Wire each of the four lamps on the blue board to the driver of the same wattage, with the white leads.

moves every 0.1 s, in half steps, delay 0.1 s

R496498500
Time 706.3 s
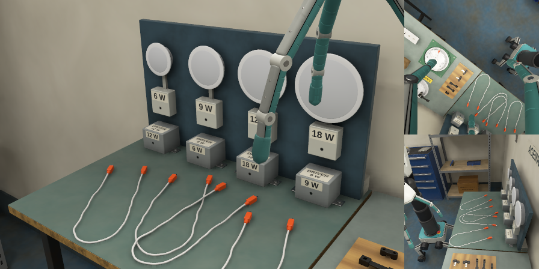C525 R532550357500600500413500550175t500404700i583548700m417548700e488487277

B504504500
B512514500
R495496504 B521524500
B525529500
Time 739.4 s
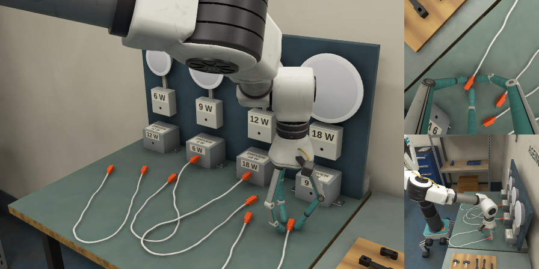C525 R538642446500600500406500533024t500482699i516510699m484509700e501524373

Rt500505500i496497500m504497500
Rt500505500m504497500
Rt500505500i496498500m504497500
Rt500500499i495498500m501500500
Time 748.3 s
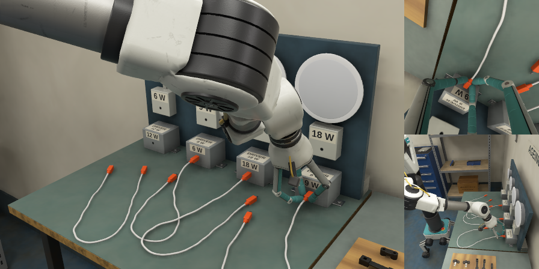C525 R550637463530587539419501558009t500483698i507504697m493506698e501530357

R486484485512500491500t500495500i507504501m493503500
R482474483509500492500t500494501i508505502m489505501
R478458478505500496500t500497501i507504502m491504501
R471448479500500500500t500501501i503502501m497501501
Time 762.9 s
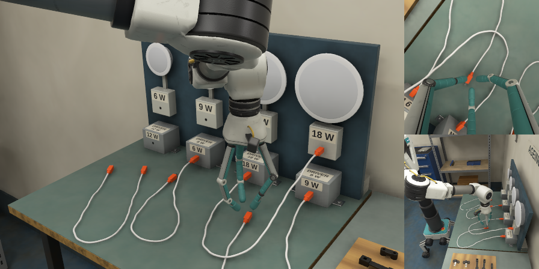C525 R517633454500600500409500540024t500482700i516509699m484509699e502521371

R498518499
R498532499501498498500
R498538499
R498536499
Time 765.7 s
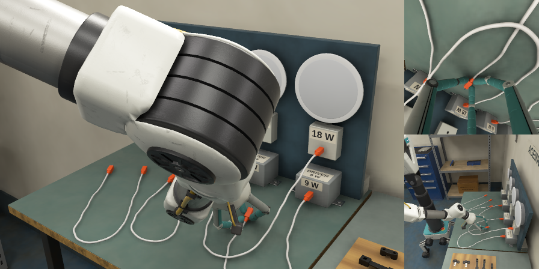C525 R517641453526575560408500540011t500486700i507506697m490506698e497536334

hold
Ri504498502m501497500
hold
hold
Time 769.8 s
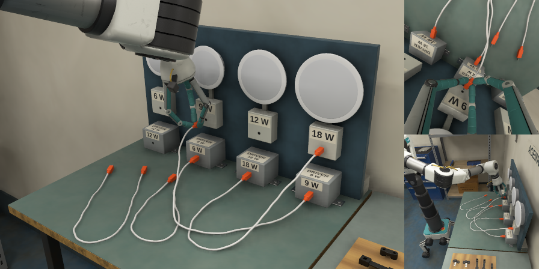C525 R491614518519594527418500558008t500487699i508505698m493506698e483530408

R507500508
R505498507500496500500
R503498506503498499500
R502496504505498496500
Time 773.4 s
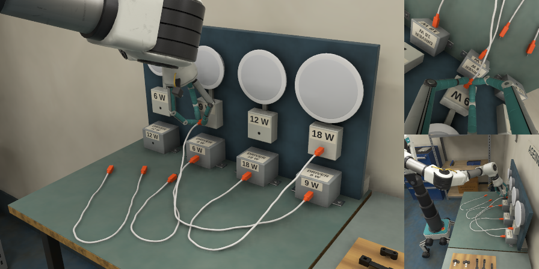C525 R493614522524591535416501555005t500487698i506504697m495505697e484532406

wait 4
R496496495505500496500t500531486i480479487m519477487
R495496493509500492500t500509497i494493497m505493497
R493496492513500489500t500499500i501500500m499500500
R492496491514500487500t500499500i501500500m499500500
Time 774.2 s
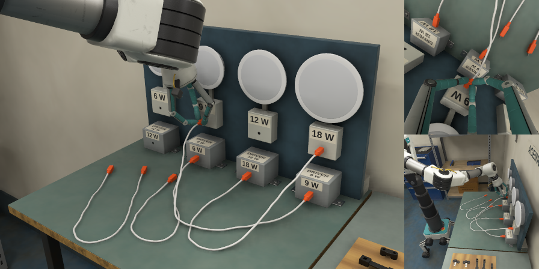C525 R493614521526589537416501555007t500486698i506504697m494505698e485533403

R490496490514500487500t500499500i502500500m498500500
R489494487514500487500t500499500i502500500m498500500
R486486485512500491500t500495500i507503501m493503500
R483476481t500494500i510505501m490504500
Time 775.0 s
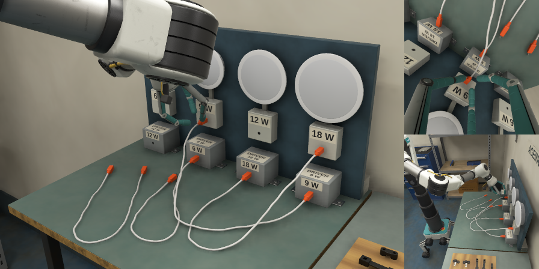C525 R489608517533583546416503554026t500480700i517510699m483510699e489534396

R399512490470476512500t500503499i497498499m502499499
R391528497464472514500t500496502i508504503m493504503e471482562
R389538500461472515500
R390538503461472515500
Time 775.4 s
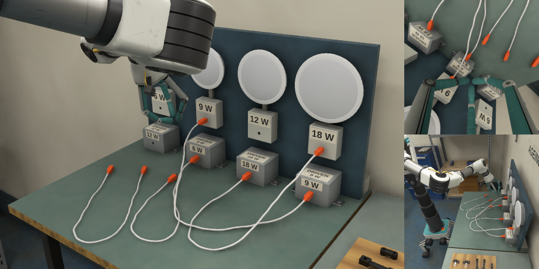C525 R473611514522591536410505542019t500483699i513507699m486508699e485532404

R388540502463472516500i501501500
R390540503463472516500
R388544502463470516500
R388550502463472516500
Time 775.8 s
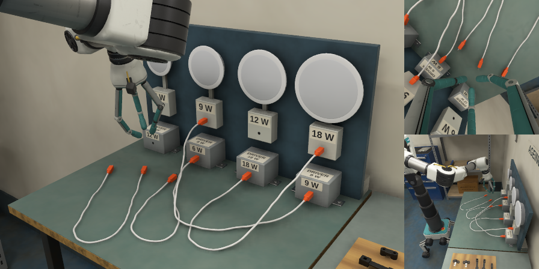C525 R455618514509598518404504527023t500482699i516509699m484509699e475532416

R392558502470476512500
R402566501476482509500
R424562500484488507500
R447550499
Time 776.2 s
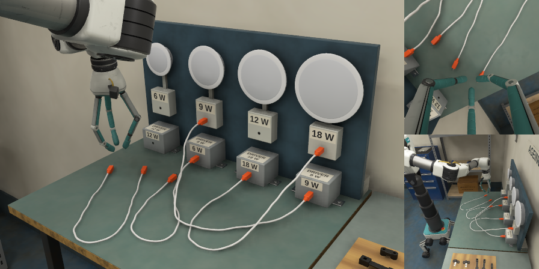C525 R438628513501600502401501513023t500482699i516509699m484509699e462535426

R470530499
hold
hold
R497500498
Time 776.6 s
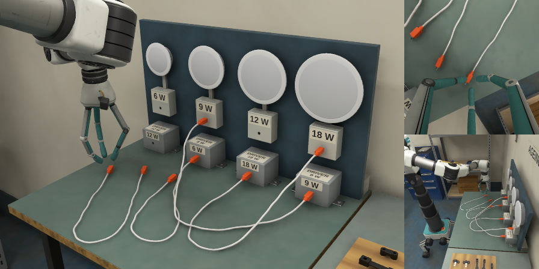C525 R433633513500600500401500512023t500482699i516509699m484509699e458537427

hold
hold
R499508497501498498500
R499520497
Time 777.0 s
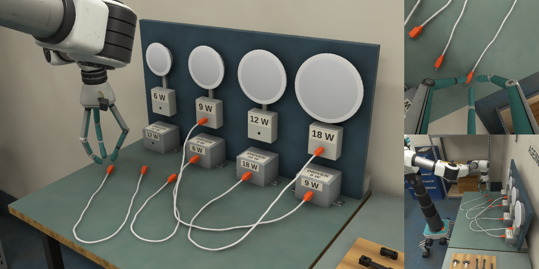C525 R433634513500600500401500511023t500482699i516509699m484509699e458538427

R499532497
R498540496500498500500
R498538496
R499530497
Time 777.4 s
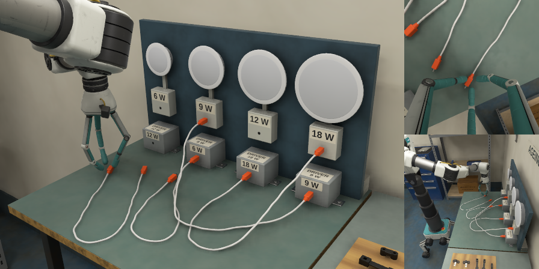C525 R433640512500600500401500510023t500482699i516509699m484509699e456540427

R498516499501498498500
hold
hold
Rt500502500i498499500m502499500
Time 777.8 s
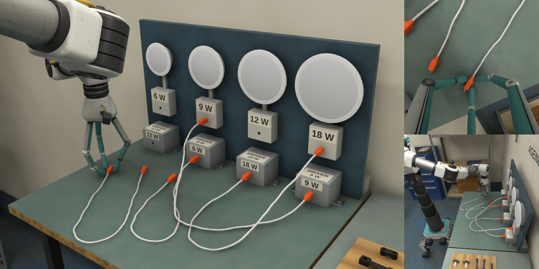C525 R433642513500600500400500509023t500482699i516509699m484509699e455541427

Rt500504500i496498500m504498500
Rt500504500m504498500
Rt500504500i496498500m504498500
Rt500499500i496498500m504498500
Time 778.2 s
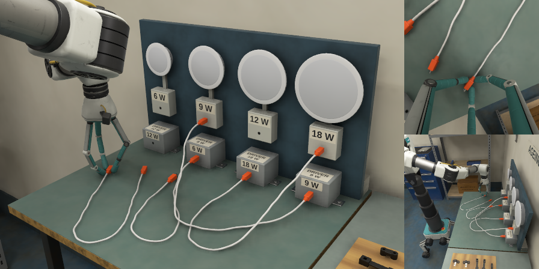C525 R433642513500600501400500509016t500485699i512507699m487507700e455541427

Rt500499500m500500499
Rt500504499m503498499
Rt500507498i498498498m504497498
R498500499503500499500i498498499e504496500
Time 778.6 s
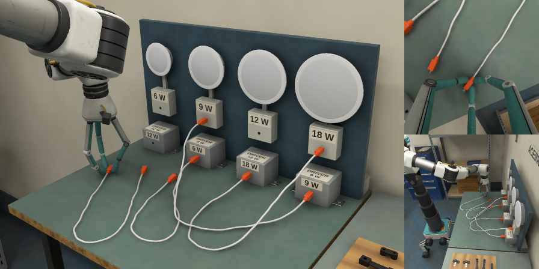C525 R433642512500600500400500509013t500486699i510507699m489507699e455541427

R499500495515500497500i498497499
R499500490532500497500t500504499
R498502487544500496500m503496499
R497502485550500497500
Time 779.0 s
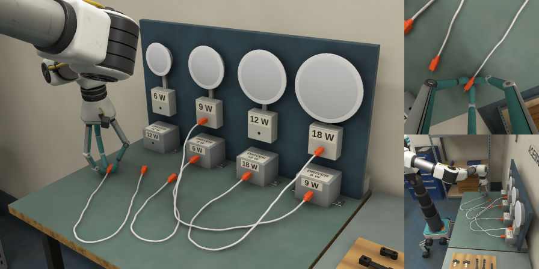C525 R433642513502599513400501509012t500486699i509507698m490507699e463543421

R495504485553500496500
R495506485553500496500
R495508485553500496500i501496500
R494508487553500496500
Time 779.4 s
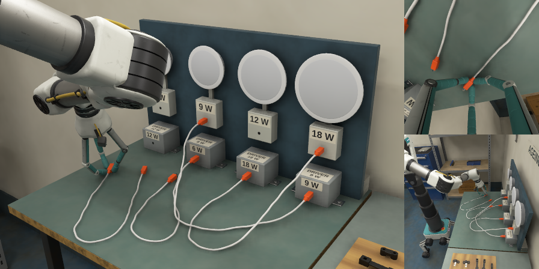C525 R434642512505593538400501510011t500486699i508506698m490506699e471547410

R495508488554500494500
R494508490551500495500
R494508490537498496500
Ri503498502m501496499
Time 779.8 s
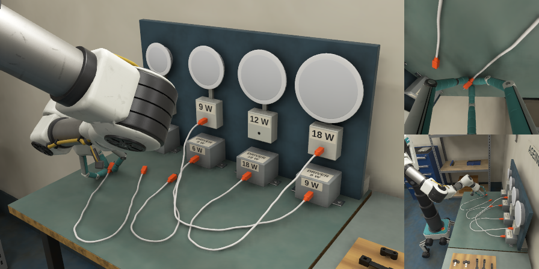C525 R433642512507577563401500510009t500485700i506505697m491506699e474559392

R497504498510500499500
hold
hold
hold
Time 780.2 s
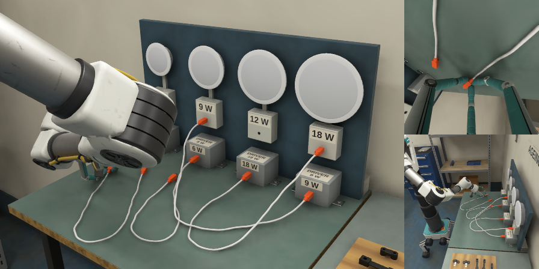C525 R433642512507575566400500510009t500485700i505505697m490505699e473561390

hold
R499488502t500512496i502495501m507494497
R501472505499502502500t500519493i494490497m515489493
R509464517492512502500t500523491i488487493m519486490
R518464529485522505500i486486492
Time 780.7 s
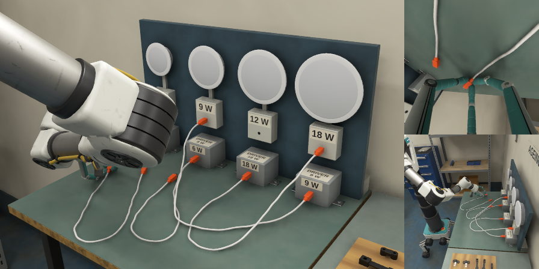C525 R434640512507575566401500511007t500486699i507505698m493505698e474560391

R524474539477532508500t500514495i494490496m507489495
R528484544472536509500i495490497m506488496
R531490546469538510500t500515495
R531494546469538510500t500518494i496490497e459466587
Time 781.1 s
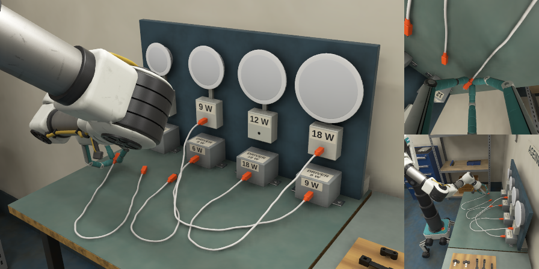C525 R438637518514583555404498527007t500486699i506504698m494505697e470556402

R533494547469540510500t500520493i493488496m508487495
R534494550471538511500t500521492i491487495m511485493
R538494554474534508500t500515495i497490498m506488496
R542496559480528507500m505488496
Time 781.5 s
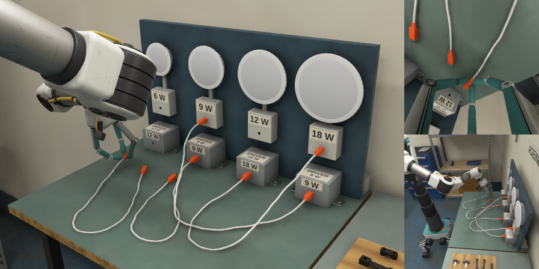C525 R444637523518590539411499545006t500486699i506504698m494505697e464552413

R540498555486518504500t500518494i495488496m507486495
R535498548i497490497m505487496
R522498529497504501500i496489497
Rt500517494
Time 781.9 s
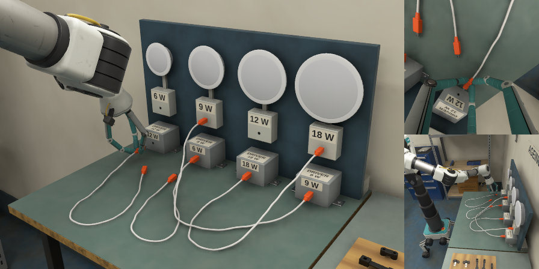C525 R451638533519594527417501556007t500486699i507504698m494505697e453546425

hold
hold
hold
R501498505503498499500
R506500513504496498500
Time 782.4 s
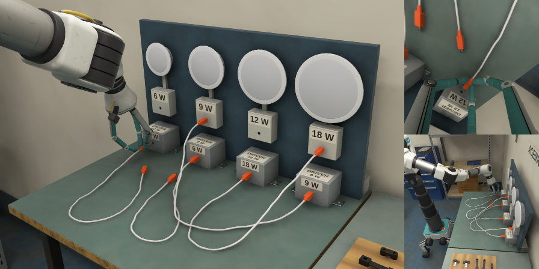C525 R452637534519594527417501556007t500486699i507504698m494504697e452546426

R508500514
R507498511
R505498507504498498500
R501496505505498496500
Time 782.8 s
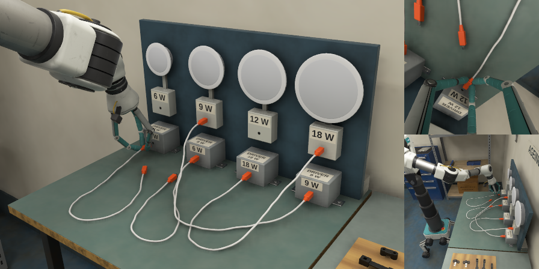C525 R454638536519594529416500555007t500486699i507504698m494504697e451546427

R502496504505500496500
R502496504505500496500
R501496503t500519493i494487496m507485495
Rt500521492i491485494m509484494
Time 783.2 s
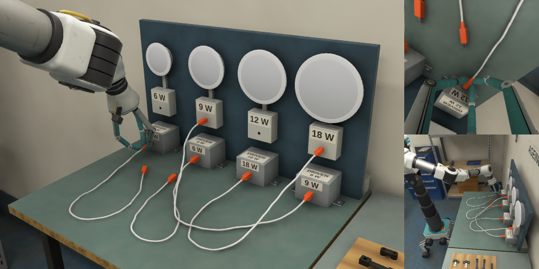C525 R454638537521593531416501555007t500486699i507504698m494504697e451546426

Rt500522491i490485493m509483493
Ri491485494
hold
hold
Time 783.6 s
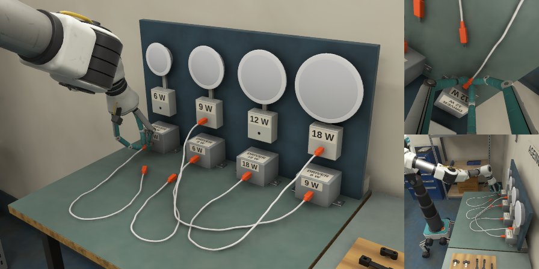C525 R454638537521593532416501555006t500485699i507503698m494504697e451547426

R502496501501500498500t500537483i479478487m520476486
R503494502504500498500t500546476i468472478m531470477
R504494505t500546475m532470476
R507494508t500541479m531469476
R509492512t500540480
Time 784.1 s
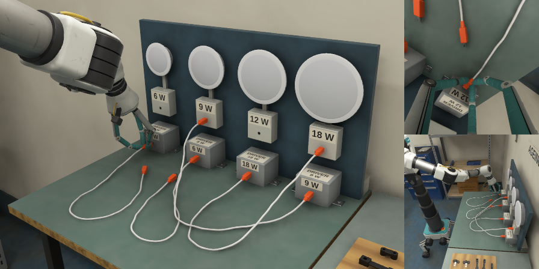C525 R454638537522592532416501555005t500487698i506504697m496505697e452547425

R511492513
R513490514i469470478m529468477
R513490514
R513490514
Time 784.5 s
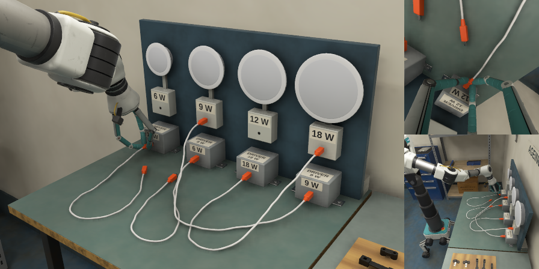C525 R455638538521592532416500555005t500486698i506503697m497504697e450546427

Rm527468478
Rt500540482i457476472m539476473
hold
Rm536475474
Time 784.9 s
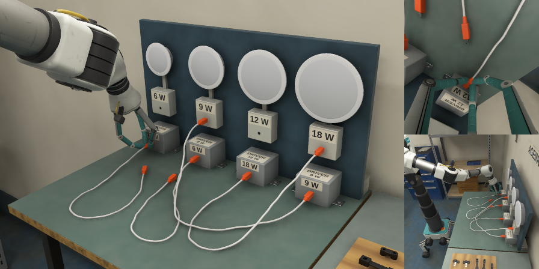C525 R456637538522592532416501555004t500487698i507504697m499505696e450546427

hold
R502492508
R500494504
R497494501
R495494497i458475472m535473474
R494496494
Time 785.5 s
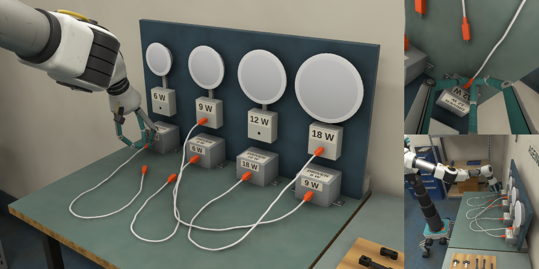C525 R456637538522592532416501555004t500487698i506504697m499505696e450546427

hold
Rm532472475
hold
Ri460474472m531471475
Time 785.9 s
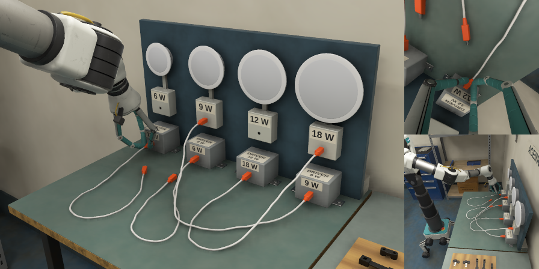C525 R456637538522592533416501555004t500487698i505504697m500506696e452547426

hold
Rt500530487i468481481m526479483
R495496497505500496500t500511496i489493495m509492495
R493496496509500492500t500499500i501500500m499500500
R492498493513500489500t500499500i501500500m499500500
R491498492513500489500t500499500i501501500m499500500
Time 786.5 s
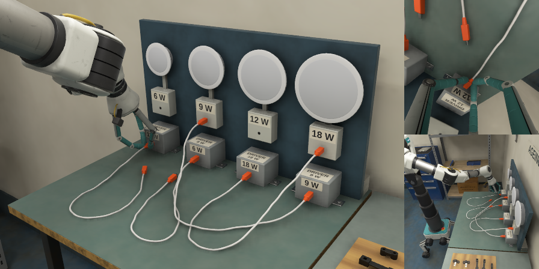C525 R455637538525590536416501555008t500484698i507505698m498507697e453548424

R492498491513500489500t500499500i501501500m499500500
R489494487513500489500t500495500i505503500m494503500e519512479
R486486485512500491500t500493501i508504501m489503502
R485474482509500492500t500495501i508504501m488503502
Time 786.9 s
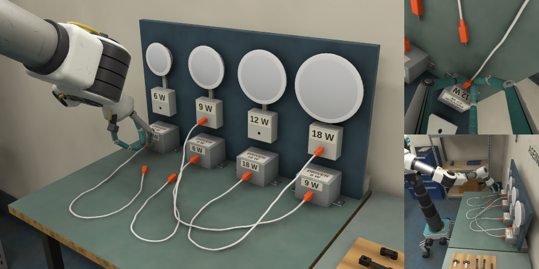C525 R454636536530585543416502555019t500479699i512508698m492509697e456551420

R482460476t500499501m491501502
R479450469501498498500t500502500i501500501m497499501
R484448463491490504500t500504500
R492454458479482509500t500507498i491495497m509494497
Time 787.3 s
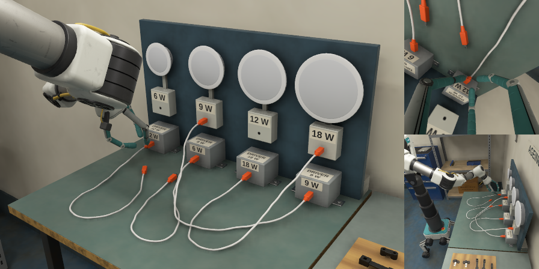C525 R452631533531584545416502554027t500478699i517510699m484510699e460550417

R503466458471476511500t500501500i499500500m500500501
R507478460467474513500t500504499i495497498m505497498
R509486464467472513500t500499502i504502502m496503502
R511490465466472515500t500499501m497502501
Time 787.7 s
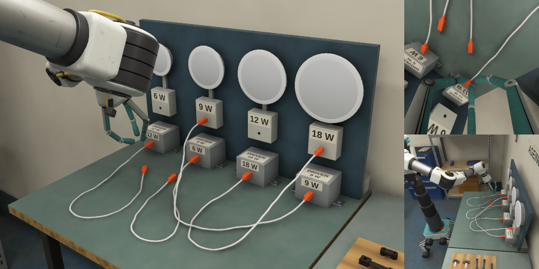C525 R452626525520592533409505541016t500484699i512507698m488507698e468544416

R511490465466472515500
R511490465466472515500
R511490465465472512500
R511496465465472512500
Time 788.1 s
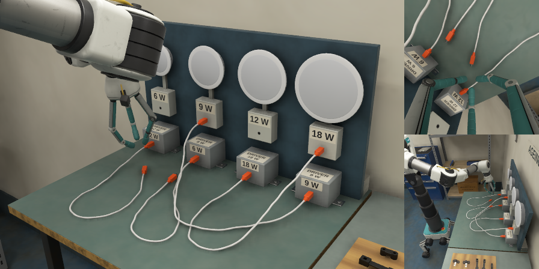C525 R454626518508598517403504525023t500482700i515509700m485509700e470538418

R509512464470474512500
R509530464472478512500
R506540469482484508500e482502515
R503540479
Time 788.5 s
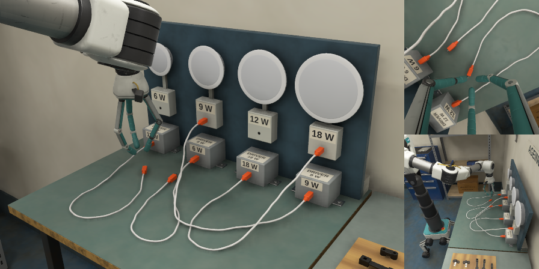C525 R455630512501600502401500512023t500482700i515509700m485509700e467537421

R500528488
hold
hold
hold
